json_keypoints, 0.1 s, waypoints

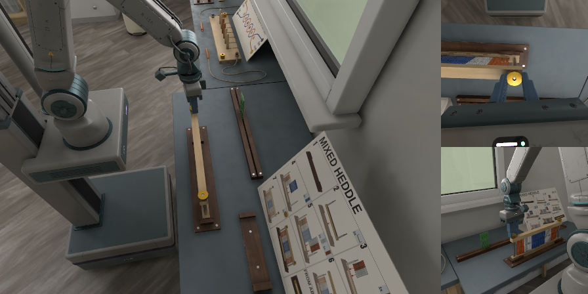R 431 -8 156, 0 0 -100, -9 100 0, 25. Camera 409 -678 790, 10 60 -79, 98 -18 -1
{"arm": {"points": [430.1, -7.4, 275.6, 432.6, -30.1, 155.7, 428.7, 14.7, 155.5]}}

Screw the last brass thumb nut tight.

{"arm": {"points": [430.6, -7.4, 276.0, 422.3, -13.2, 156.0, 438.0, -0.8, 156.0]}}
